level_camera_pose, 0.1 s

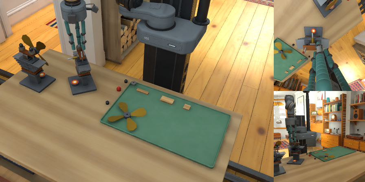R -239 694 1063, 1 100 0, -90 0 44, 35. Base. Camera 899, 2 67 74, 100 -3 0
R440673516501600500410500544035 B500500500

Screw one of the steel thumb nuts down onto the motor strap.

R440673516501600500400501500035
